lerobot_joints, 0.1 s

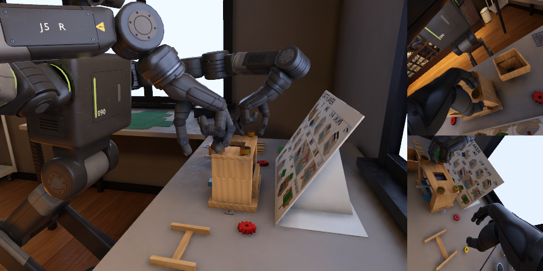R joints 137 69 -118 120 95 -57 19, 447 -245 221, 0 0 -100, 85 53 0, 40, tips 15 19 124, 24 74 125, 6 74 125, -10 40 66, -21 39 59. L joints 102 10 -95 49 126 -115 -126, 509 85 165, 0 1 -100, 99 14 0, 40, tips 16 -19 124, 24 -74 125, 6 -75 125, -10 -40 64, -22 -40 58. Torso joints 225. Base. Camera 573 -701 377, -25 93 -28, 97 25 -2
{"right_j1.pos": 136.7, "right_j2.pos": 69.2, "right_j3.pos": -118.1, "right_j4.pos": 120.2, "right_j5.pos": 95.3, "right_j6.pos": -56.8, "right_j7.pos": 19.4, "right_grip.pos": 41, "right_thumb_x.pos": 14.6, "right_thumb_y.pos": 19.4, "right_thumb_z.pos": 124.5, "right_index_x.pos": 23.7, "right_index_y.pos": 73.9, "right_index_z.pos": 125.4, "right_middle_x.pos": 6.0, "right_middle_y.pos": 73.9, "right_middle_z.pos": 124.8, "right_ring_x.pos": -9.8, "right_ring_y.pos": 40.2, "right_ring_z.pos": 66.1, "right_little_x.pos": -21.0, "right_little_y.pos": 39.1, "right_little_z.pos": 59.3, "left_j1.pos": 102.2, "left_j2.pos": 9.9, "left_j3.pos": -95.1, "left_j4.pos": 49.0, "left_j5.pos": 126.0, "left_j6.pos": -115.3, "left_j7.pos": -126.2, "left_grip.pos": 42, "left_thumb_x.pos": 15.6, "left_thumb_y.pos": -19.4, "left_thumb_z.pos": 124.3, "left_index_x.pos": 24.0, "left_index_y.pos": -74.0, "left_index_z.pos": 125.3, "left_middle_x.pos": 5.9, "left_middle_y.pos": -74.7, "left_middle_z.pos": 124.9, "left_ring_x.pos": -9.9, "left_ring_y.pos": -40.1, "left_ring_z.pos": 64.3, "left_little_x.pos": -21.7, "left_little_y.pos": -39.6, "left_little_z.pos": 57.8, "t1.pos": 224.9, "forward.pos": 0.0, "left.pos": 0.0, "turn_left.pos": 0.0}

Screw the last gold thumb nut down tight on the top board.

{"right_j1.pos": 136.7, "right_j2.pos": 69.2, "right_j3.pos": -118.2, "right_j4.pos": 120.2, "right_j5.pos": 95.3, "right_j6.pos": -56.7, "right_j7.pos": 19.4, "right_grip.pos": 41, "right_thumb_x.pos": 14.3, "right_thumb_y.pos": 19.1, "right_thumb_z.pos": 124.8, "right_index_x.pos": 23.6, "right_index_y.pos": 74.1, "right_index_z.pos": 125.4, "right_middle_x.pos": 5.5, "right_middle_y.pos": 74.2, "right_middle_z.pos": 124.7, "right_ring_x.pos": -9.9, "right_ring_y.pos": 40.2, "right_ring_z.pos": 65.9, "right_little_x.pos": -21.7, "right_little_y.pos": 38.8, "right_little_z.pos": 59.5, "left_j1.pos": 104.2, "left_j2.pos": 9.4, "left_j3.pos": -98.2, "left_j4.pos": 48.5, "left_j5.pos": 129.0, "left_j6.pos": -114.9, "left_j7.pos": -126.9, "left_grip.pos": 41, "left_thumb_x.pos": 15.4, "left_thumb_y.pos": -19.3, "left_thumb_z.pos": 124.3, "left_index_x.pos": 24.0, "left_index_y.pos": -74.7, "left_index_z.pos": 125.3, "left_middle_x.pos": 6.1, "left_middle_y.pos": -74.8, "left_middle_z.pos": 124.9, "left_ring_x.pos": -9.9, "left_ring_y.pos": -40.1, "left_ring_z.pos": 64.8, "left_little_x.pos": -21.0, "left_little_y.pos": -39.1, "left_little_z.pos": 58.0, "t1.pos": 225.6, "forward.pos": 0.0, "left.pos": 0.0, "turn_left.pos": 0.0}
